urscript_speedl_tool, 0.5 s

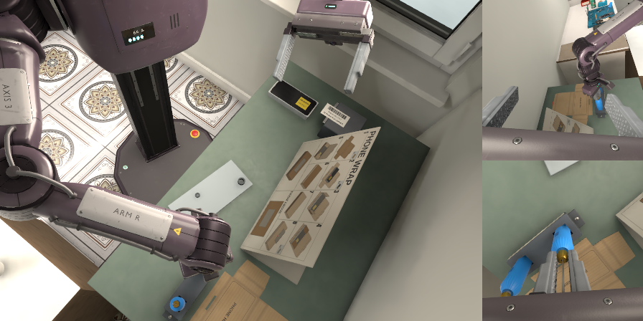R 0 830 89, 0 100 0, 94 0 34, 14. L 158 407 330, -28 42 -86, -79 41 45, 110. Base. Camera 974, 10 91 40, 99 -10 0

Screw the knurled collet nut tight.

speedl(in_tool([0.000, -0.001, 0.000, 0.00, 0.00, 0.29]), a=5) # right
rq_move(188) # right
speedl(in_tool([0.000, 0.000, 0.000, 0.00, 0.00, 0.00]), a=5) # left
rq_move(0) # left
set_base([0.000, 0.000, 0.000])
